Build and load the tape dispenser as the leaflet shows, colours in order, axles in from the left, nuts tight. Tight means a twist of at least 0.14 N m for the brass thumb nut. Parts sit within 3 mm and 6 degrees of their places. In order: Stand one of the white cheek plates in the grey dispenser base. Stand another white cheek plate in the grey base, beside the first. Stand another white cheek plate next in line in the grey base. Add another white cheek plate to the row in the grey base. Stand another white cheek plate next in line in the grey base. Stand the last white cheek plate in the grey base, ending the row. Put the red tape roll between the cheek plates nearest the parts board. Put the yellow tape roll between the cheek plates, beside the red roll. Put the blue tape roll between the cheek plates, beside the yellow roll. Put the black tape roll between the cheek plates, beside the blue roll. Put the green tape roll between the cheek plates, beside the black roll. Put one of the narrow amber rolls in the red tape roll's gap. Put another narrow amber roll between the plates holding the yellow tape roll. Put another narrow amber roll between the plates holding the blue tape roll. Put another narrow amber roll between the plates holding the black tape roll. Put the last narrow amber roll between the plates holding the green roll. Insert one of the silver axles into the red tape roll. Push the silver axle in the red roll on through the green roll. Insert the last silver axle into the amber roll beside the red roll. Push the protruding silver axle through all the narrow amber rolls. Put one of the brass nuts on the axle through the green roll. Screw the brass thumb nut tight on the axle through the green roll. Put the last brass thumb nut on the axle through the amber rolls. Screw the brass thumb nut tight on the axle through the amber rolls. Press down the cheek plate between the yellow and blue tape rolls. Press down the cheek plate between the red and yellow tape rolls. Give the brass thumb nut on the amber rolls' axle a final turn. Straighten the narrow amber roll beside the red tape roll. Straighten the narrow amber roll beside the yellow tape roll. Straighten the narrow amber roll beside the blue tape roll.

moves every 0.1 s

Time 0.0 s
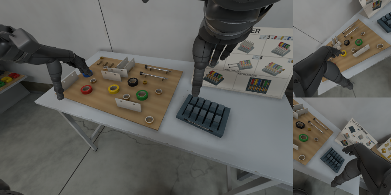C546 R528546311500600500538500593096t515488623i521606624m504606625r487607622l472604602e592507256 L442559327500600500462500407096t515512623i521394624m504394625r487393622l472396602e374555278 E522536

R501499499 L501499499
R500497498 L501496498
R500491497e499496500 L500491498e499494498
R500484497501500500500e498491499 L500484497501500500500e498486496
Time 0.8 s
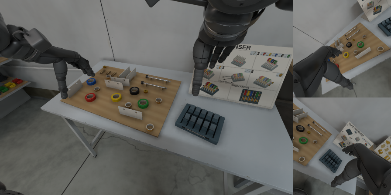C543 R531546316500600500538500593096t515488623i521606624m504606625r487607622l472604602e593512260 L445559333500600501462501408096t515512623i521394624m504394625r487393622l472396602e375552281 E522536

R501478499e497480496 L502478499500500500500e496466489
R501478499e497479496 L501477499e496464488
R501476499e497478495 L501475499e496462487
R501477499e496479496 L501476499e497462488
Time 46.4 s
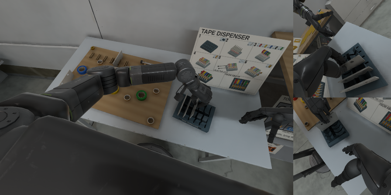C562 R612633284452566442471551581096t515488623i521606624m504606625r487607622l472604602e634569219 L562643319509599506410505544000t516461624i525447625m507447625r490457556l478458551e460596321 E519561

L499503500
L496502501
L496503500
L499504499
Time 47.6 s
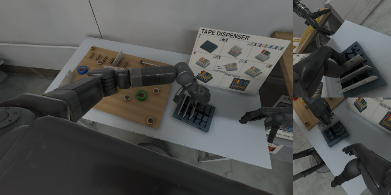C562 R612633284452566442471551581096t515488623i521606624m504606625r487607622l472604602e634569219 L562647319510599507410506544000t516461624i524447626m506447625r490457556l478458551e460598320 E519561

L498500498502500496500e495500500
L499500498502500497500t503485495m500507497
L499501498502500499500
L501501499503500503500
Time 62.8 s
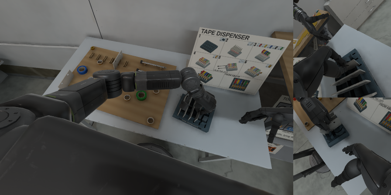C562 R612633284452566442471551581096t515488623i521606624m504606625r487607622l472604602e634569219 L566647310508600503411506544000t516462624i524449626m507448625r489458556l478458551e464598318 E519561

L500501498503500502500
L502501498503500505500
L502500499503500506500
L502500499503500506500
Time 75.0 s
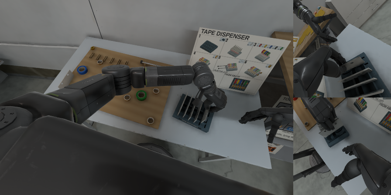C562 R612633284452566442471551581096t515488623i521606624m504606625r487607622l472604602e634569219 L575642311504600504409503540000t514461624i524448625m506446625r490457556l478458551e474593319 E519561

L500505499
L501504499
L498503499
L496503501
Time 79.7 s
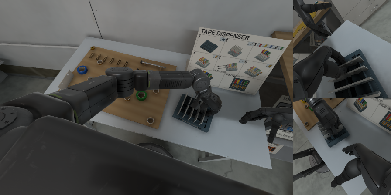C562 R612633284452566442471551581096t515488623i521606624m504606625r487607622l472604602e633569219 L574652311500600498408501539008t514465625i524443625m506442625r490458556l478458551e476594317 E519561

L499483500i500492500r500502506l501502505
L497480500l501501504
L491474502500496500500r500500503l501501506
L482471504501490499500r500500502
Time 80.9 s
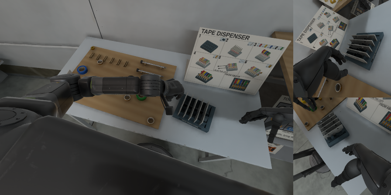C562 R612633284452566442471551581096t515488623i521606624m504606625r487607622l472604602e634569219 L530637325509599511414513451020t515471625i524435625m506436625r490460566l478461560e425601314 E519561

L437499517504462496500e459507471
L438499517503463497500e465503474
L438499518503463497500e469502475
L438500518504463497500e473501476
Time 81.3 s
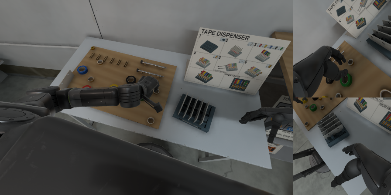C562 R612633284452566442471551581096t515488623i521606624m504606625r487607622l472604602e634569219 L504636332507598520452521415020t515471625i524435625m506436625r490460566l478461560e409603302 E519561

L438500518504463497500e477499478
L437500518503462496500e480497481
L436500518503462496500e481496484
L435501518502464497500e482493486
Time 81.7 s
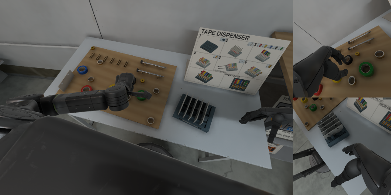C562 R612633284452566442471551581096t515488623i521606624m504606625r487607622l472604602e634569219 L478635340501596527504527404020t515471625i524435625m506436625r490460566l478461560e400601294 E519561

L434502519499467497500e479486488
L430503520496469497500e475478490
L428503520495472497500e472472491
L427503519494473497500e472468492
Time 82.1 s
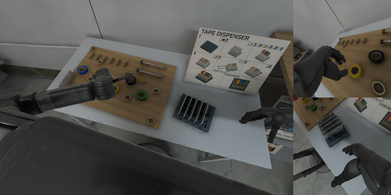C562 R612633284452566442472551581096t515488623i521606624m504606625r487607622l472604602e634569219 L450636348495597522546522414020t515471625i524435625m506436625r490460566l478461560e389592290 E519561

L426503519494473496500e475466493
L427502520494473496500e478466494
L428502519494474496500e483468496
L428502519495474496500e487471497
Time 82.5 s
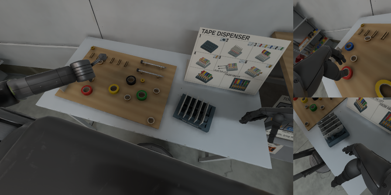C562 R612633284452566442472551581096t515488623i521606624m504606625r487607622l472604602e634569219 L420637356495599512576512437020t515471625i524435625m506436625r490460566l478461560e380578287 E519561

L428502519495474496500
L428502520495474496500
L435506517495477496500
L446510514496481497500
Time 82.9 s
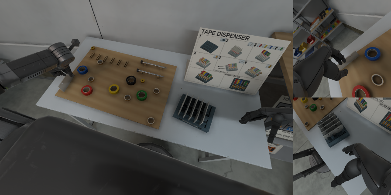C562 R613633284452566442472551581096t515488623i521606624m504606625r487607622l472604602e634569219 L391639363499600503595502468020t515471625i524435625m506436625r490460566l478461560e378572287 E519561

L466513509497487498500
L484513504
L497508501500499501500
L500503500
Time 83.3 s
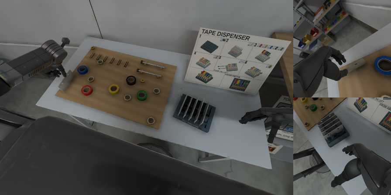C562 R613633284452566442472551581096t515488623i521606624m504606625r487607622l472604602e635569219 L381644366501600500598499479020t515471625i524435625m506436625r490460566l478461560e380576288 E519561

hold
hold
hold
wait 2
L502500500
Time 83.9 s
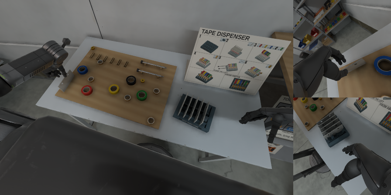C562 R613633284452566442472551581096t515488623i521606624m504606625r487607622l472604602e634569219 L381644366500600500598500479020t515471625i524435625m506436625r490460566l478461560e380576288 E519561

hold
hold
hold
L499509500500501500500t500494500i500505500m500504501
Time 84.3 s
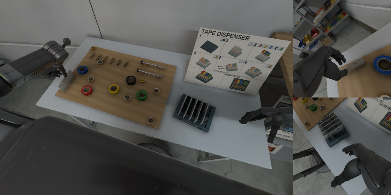C562 R613633284452566442472551581096t515488623i521606624m504606625r487607622l472604602e634569219 L382645366500600500598500479020t515471625i524435625m506436625r490460566l478461560e380577288 E519561

L499518500499502500500
L499521499i500506500m500505500
L499515501t500495500i500506500m500506500
L500508500t500495500i500506500m500506500
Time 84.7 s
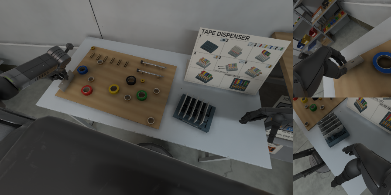C562 R613633284452566442472551581096t515488623i521606624m504606625r487607622l472604602e634569219 L381652366500600499597500477008t515465625i524442626m506441626r490460566l478461560e382581288 E519561

L500502500t500495500i500506500m500505500
Lt500495500i500506500m500506500
Lt500496499i499502499m500502499
Lt501490496i498504497m500504497r500500498l501500498
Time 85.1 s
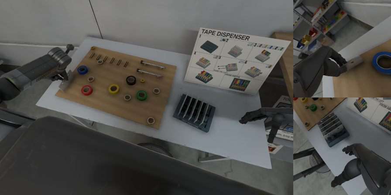C562 R613633284452566442472551581096t515488623i521606624m504606625r487607622l472604602e634569219 L381653366500600500597500477001t515462625i525446627m506446626r490460566l478461560e382581288 E519561

Lt502484493i497507496m499506496r500500497
Lt502483493m499507496r500500497l501500497
Li498509496m499508496r500500497
Lr500500497l501500497
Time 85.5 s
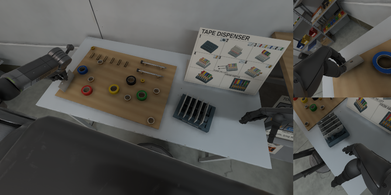C562 R613633284452566442472551581096t515488623i521606624m504606625r487607622l472604602e634569219 L381653366500600499597500477000t515460624i523446626m506446625r490460563l479461557e382581288 E519561

L501498500t502485495r500500497
L501491500r500500497l500500498
L500481500r500499497l500500498
L500466500
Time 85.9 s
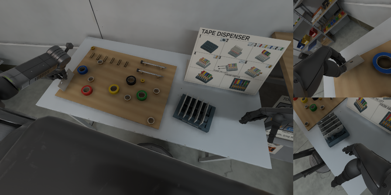C562 R613633284452566442472551581096t515488623i521606624m504606625r487607622l472604602e634569219 L381649366500600500597500477000t515460624i523446626m506446625r490460559l479461554e381579288 E519561

L503456499500501500500r500499498l500499498e488470500
L515458496500507501500
L531468493501515501500
L551482489501523502500r499499499l500499499
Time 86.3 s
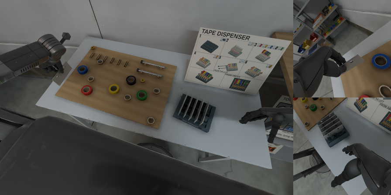C562 R613633284452566442472551581096t515488623i521606624m504606625r487607622l472604602e635569219 L387634364499600501594501467000t515460624i523446626m506446625r490459557l479460552e376567287 E519561

L564491486501529502500
L572496484501533503500
L572497484501533503500r500498499l500499499
L572498485501533502500
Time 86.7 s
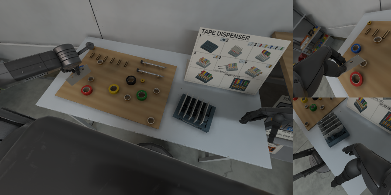C562 R613633284452566442472551581096t515488623i521606624m504606625r487607622l472604602e634569219 L415631358495600504571506430000t515460624i523446626m506446625r490458556l478458551e377569287 E519561

L572497485501534502500
L572497484501534503500
L572497484501533503500e520530512
L572497484501533502500
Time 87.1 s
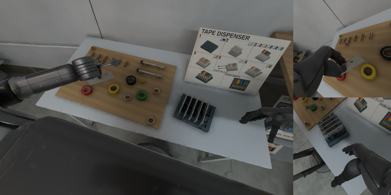C562 R612633284452566442472551581096t515488623i521606624m504606625r487607622l472604602e634569219 L445630352493599508530509405000t515460624i523446626m506446625r490457556l478458551e384582291 E519561

L572496485501533502500
L571497485501533502500
L572497485501534502500
L571497484501534502500e535521521
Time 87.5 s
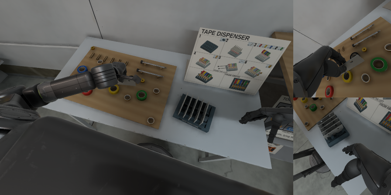C562 R612633284452566442471551581096t515488623i521606624m504606625r487607622l472604602e634569219 L475629345494599512482511402000t515460624i523446626m506446625r490457556l478458551e396595297 E519561

L571497484501533502500e538517523
L569498482500533502500e540514523
L569499480499534502500e541511522
L568501477498535502500e542507522
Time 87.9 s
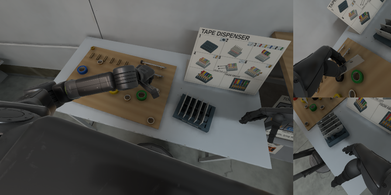C562 R612633284452566442471551581096t515488623i521606624m504606625r487607622l472604602e634569219 L504628337497599515438510422000t515460624i523446626m506446625r490457556l478458551e413601307 E519561

L568502476498535501500e544503522
L566503475497535501500t501485494m500507497
L567503475497536502500
L567503475497536502500
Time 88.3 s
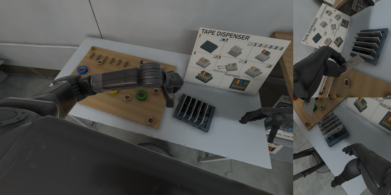C562 R612633284452566442471551581096t515488623i521606624m504606625r487607622l472604602e634569219 L533629327500599513407505463000t515460624i523446625m506446625r490457556l478458551e434601316 E519561

L567503475497535502500
L567503475496535502500
L568502475496535502500
L565503476496534501500
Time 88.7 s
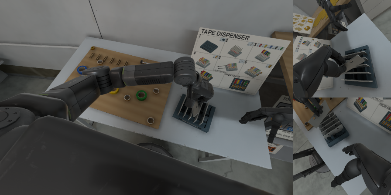C562 R612633284452566442471551581096t515488623i521606624m504606625r487607622l472604602e634569219 L561631316501600509401500513000t515460624i523446625m506446626r490457556l478458551e460596321 E519561

L560505477497531501500e567478495
L544512483497523500500e552478495
L527519490498514500500e533483496
L510520497e515492498
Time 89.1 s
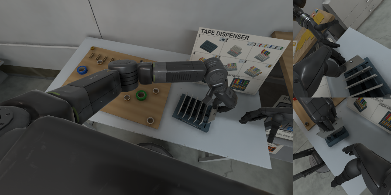C562 R612633284452566442471551581096t515488623i521606624m504606625r487607622l472604602e633569219 L580636308502600505412499547000t515460624i523446625m506446626r490457556l478458551e481587319 E519561

L501515500e505497499
L498508501
hold
hold
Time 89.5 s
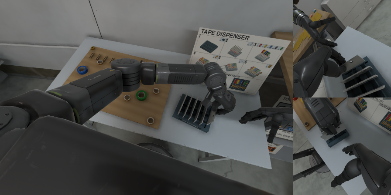C562 R612633284452566442472551581096t515488623i521606624m504606625r487607622l472604602e634569219 L581640308502600505412500547000t515460624i523446625m506446626r490457556l478458551e483587319 E519561

hold
hold
hold
L497498500
